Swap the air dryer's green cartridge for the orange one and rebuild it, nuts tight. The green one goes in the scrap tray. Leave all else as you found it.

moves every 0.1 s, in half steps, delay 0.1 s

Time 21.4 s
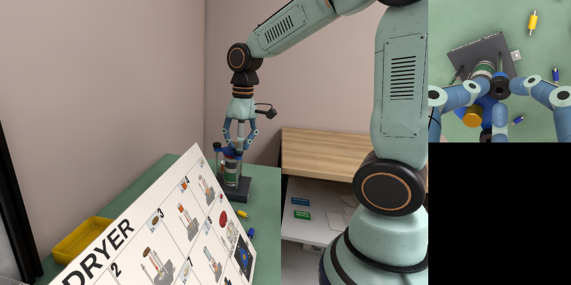C520 R522565421499600501403499477025t500480646i517510646m482511647e582467367

R500500500498618501500
R500500500500618500500
R500500500500620500500
R500500500500620500500
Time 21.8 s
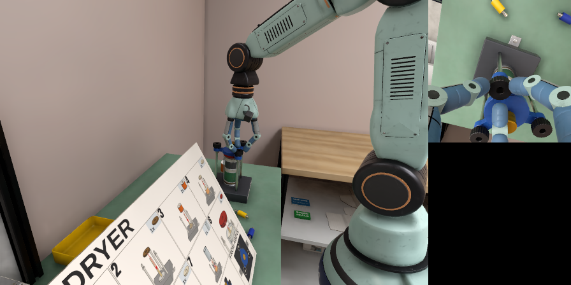C520 R522565421499600501415499552025t500480646i517510646m482511647e582467367

R500500500498618501500
R500500500498618501500
R500500500500618500500t500506498i492496497m508495497
R500500500500618500500t500502500i498499500m502498500
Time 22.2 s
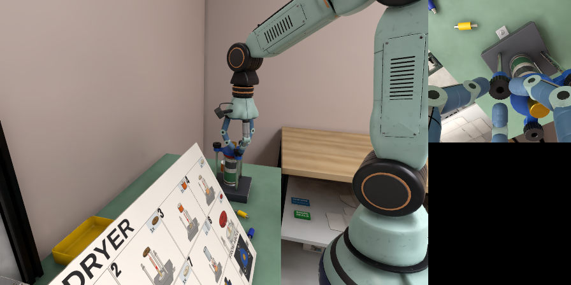C520 R522565421499600500487500599024t500480646i517510646m483511646e582467368

R500500500501618502500t500508497i490494495m510494495
R500500500500620500500t500498501i502501501m499501501
R500500500500618500500t500498501i503502502m497502502
R500500500500616500500
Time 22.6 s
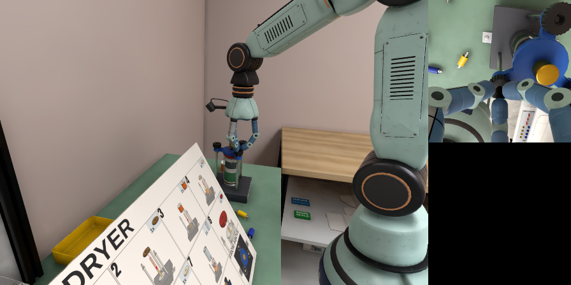C520 R522565421499600500577500564016t500483646i513508645m487508645e582467368

R500500500500618500500
R500500500500620500500
R500500500500620500500
R500500500500610500500
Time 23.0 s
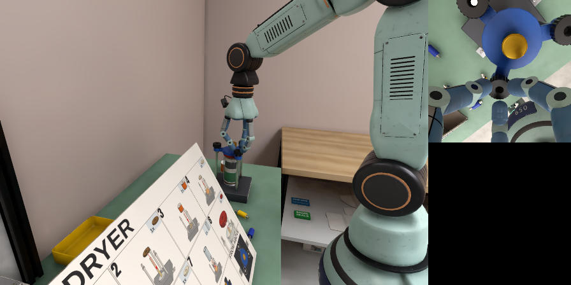C520 R522565421499600500600501491020t500482646i515509647m485509647e581467368

R500506500500568500500
R500512500500518500500
R500508500500454500500
R500504500500404500500
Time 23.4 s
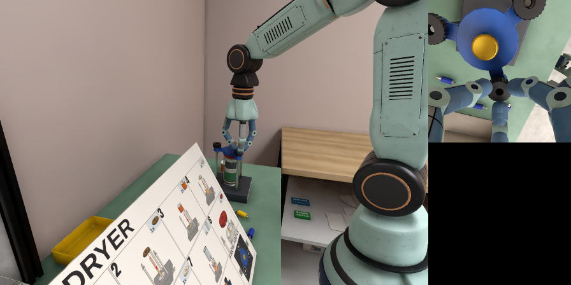C520 R522566421499600500594501465020t500482646i515510646m484509647e581467368

R500504500500384500500
R500504500500380500500i501499500
R500504500502378499500
R500504500502378499500
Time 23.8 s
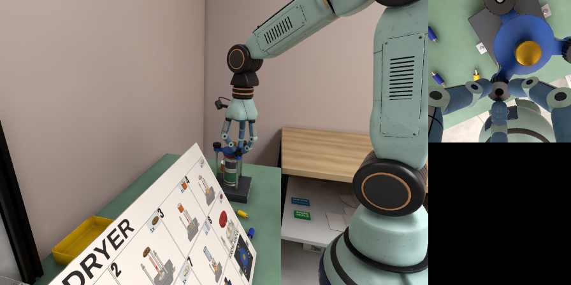C520 R522566421499600500592501539020t500482646i515510646m484509647e581468368

R500504500500378500500t500499501
R500504500499380498500m501500500
R500504500499380498500
R500506500500378500500
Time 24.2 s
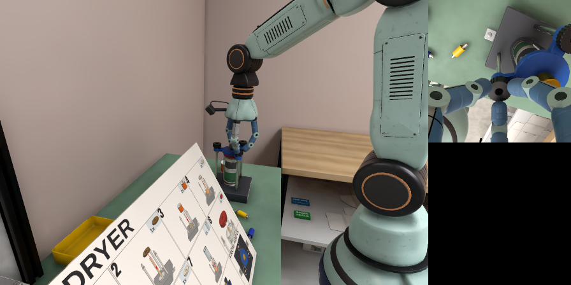C520 R522565421499600500517500599020t500482647i515509646m484509647e581468368

R502504499500378500500
R502504499500380500500i501499501
R500506500500380500500
R500504500502378499500
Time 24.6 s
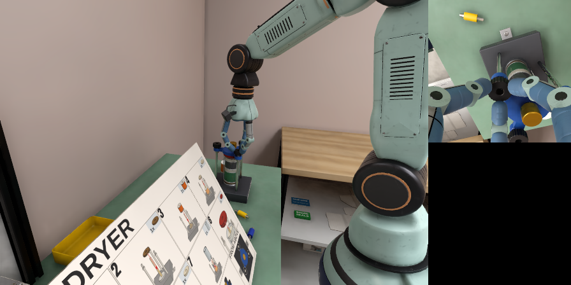C520 R522565421499600500433499575021t500482647i516510647m484509647e581467368

R500504500501378497500i500498500
R500506500499378498500
R500506500500378500500
R502504499500380500500
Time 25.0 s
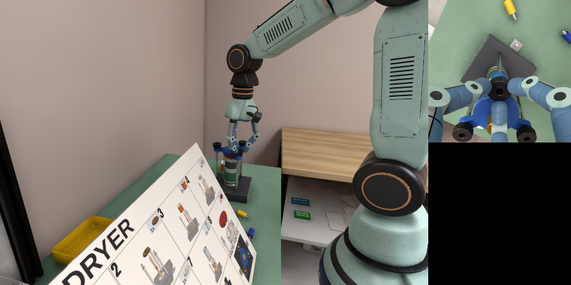C520 R522565421499600500400499506021t500482647i516509647m484509647e581468368

R502504499502378499500
R500506500502378499500
R500504500499378498500t500501500m501500499
R500504500499378498500i500498499
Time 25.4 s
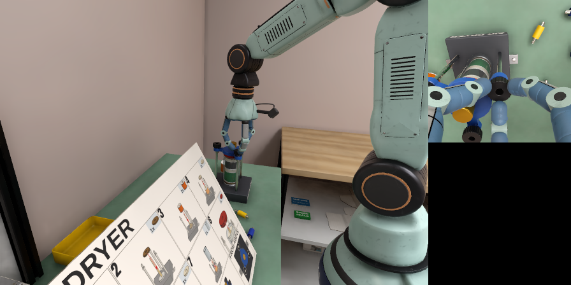C520 R522565421499600500433500425021t500482647i516509647m484509647e582467367

R500506500500380500500
R500504500502378499500
R500504500502380499500
R500504500500386500500
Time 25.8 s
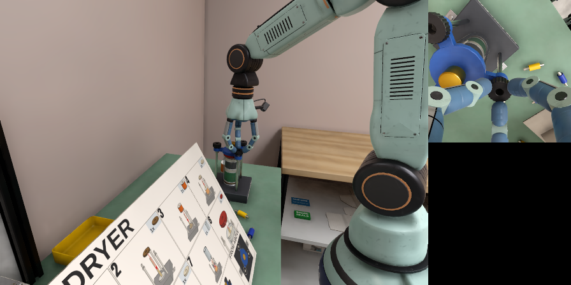C520 R522565421499600501527501404021t500482647i516509646m484509646e581467368

R500504500500430500500
R500504500500474500500m501500500
Ri500497500
hold
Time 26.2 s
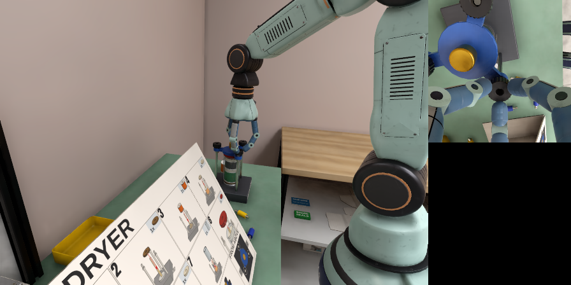C520 R522565421499600500555501416021t500482647i516509646m484509646e581467368

Rt500498500i502499501m499502501
R500498500t500497500i502499500
R500494500500506500500i502499500
R500494500500548500500i502500500m499501500
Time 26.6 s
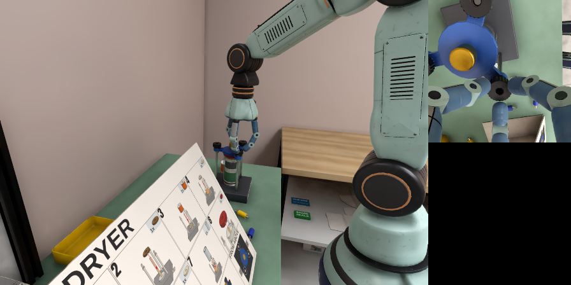C520 R522565421499600500553501415024t500479647i518508647m483511647e582467367

R500496500500592500500i500502500m499500500
R500500500500614500500
R500500500498618501500
R500500500498618501500
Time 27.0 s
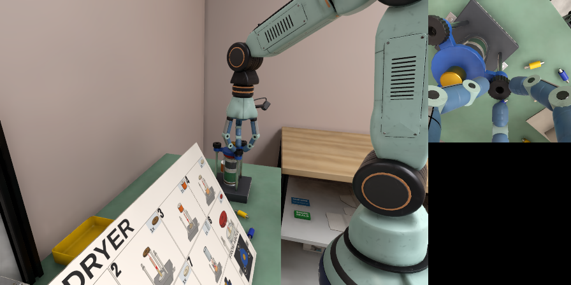C520 R522564421499600501490501401025t500479647i518510647m483511647e582467367

R500500500500620500500
R500500500500618500500
R500500500500618500500
R500500500498618501500
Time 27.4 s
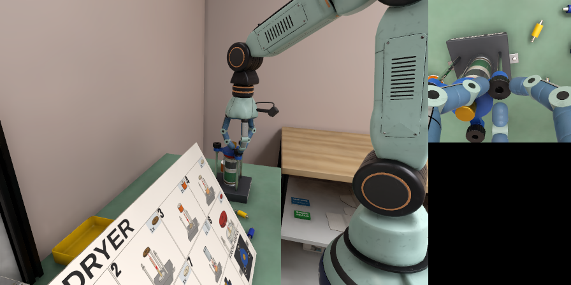C520 R522564421499600501416500446025t500479647i518510647m483511647e582467367

R500500500498618501500
R500500500500618500500
R500500500500618500500
R500500500500620500500
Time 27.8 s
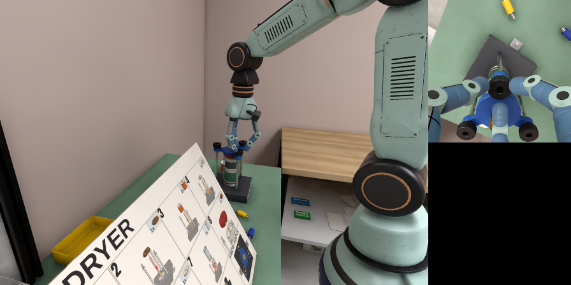C520 R522564421499600500409499542025t500479647i518510647m483511647e582467367

R500500500498618501500
R500500500498618501500
R500500500500620500500t500501499i499499499m501499499
R500500500500620500500t500506498i493496497m507495497
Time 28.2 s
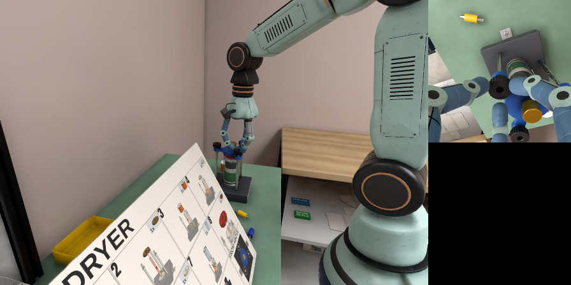C520 R522564421499600500476500597025t500479647i517510646m483510647e582467367

R500502500501620502500t500501500i499500500m501499500
R500502500500618500500t500507497i491495496m509494496
R500500500500616500500t500499501i502501501m499501501
R500500500500618500500t500503499i496497498m505497498
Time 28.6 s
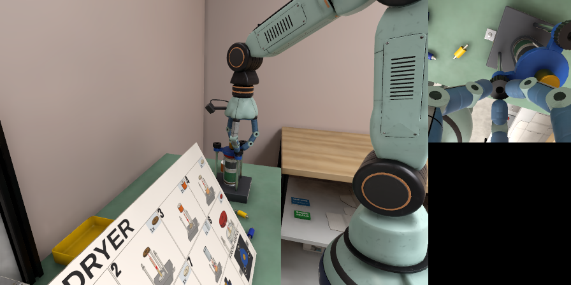C520 R522564421499600500561500579012t500485645i511507644m489506644e582467368

R500500500500618500500t500497502i504502502m495503502
R500500500500618500500i503502502m496502502
R500500500501618502500t500498501
R500500500501620502500
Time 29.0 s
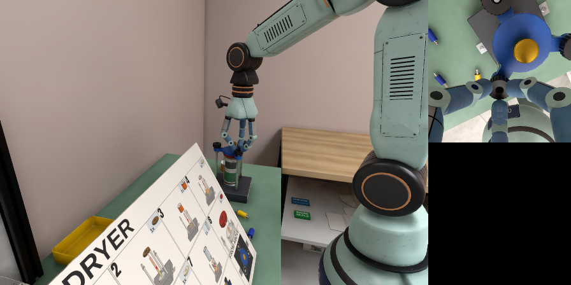C520 R522564421499600500599501514018t500482646i514508646m486508646e581467368

R500500500500610500500
R500506500500570500500
R500510500500516500500
R500508500500454500500
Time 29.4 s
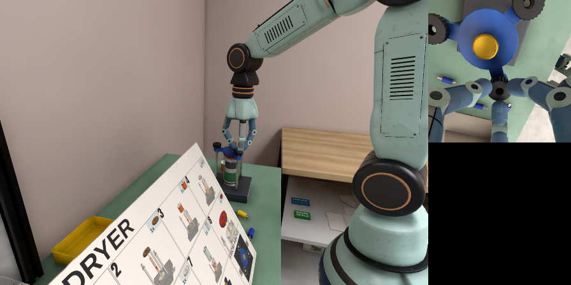C520 R522565421499600501588501452019t500482646i515509646m485509647e582467367

R500506500500406500500
R500506500499384498500
R500506500499378498500m500501500
R500506500500378500500i501500500m500502500
